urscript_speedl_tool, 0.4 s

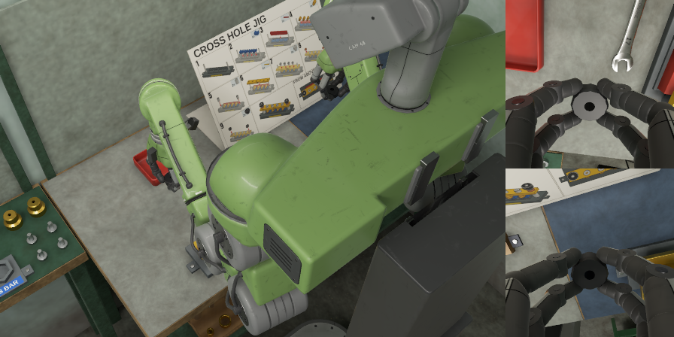R 214 1075 1082, 1 100 0, 90 0 43, 14, tips 18 -15 145, 18 15 145, -18 15 145, -18 -15 145. L -175 1084 805, 0 100 0, 72 0 -69, 13, tips 19 14 145, 18 -15 145, -18 -15 145, -18 15 145. Base. Camera 1210, 1 79 61, 100 -1 0

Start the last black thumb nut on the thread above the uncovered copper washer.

speedl(in_tool([0.000, 0.000, 0.000, 0.00, 0.00, 0.00]), a=5) # right
rq_move(255) # right
set_thumb([0.000, 0.000, 0.000]) # right
set_index([0.000, -0.003, 0.000]) # right
set_middle([0.000, 0.000, 0.000]) # right
set_ring([0.000, 0.000, 0.002]) # right
speedl(in_tool([0.013, 0.027, -0.014, -0.01, 0.00, -1.12]), a=5) # left
rq_move(254) # left
set_thumb([0.000, 0.000, 0.000]) # left
set_index([0.000, 0.000, 0.000]) # left
set_middle([0.000, 0.000, 0.000]) # left
set_ring([0.000, 0.000, 0.000]) # left
set_base([0.000, 0.000, 0.000])
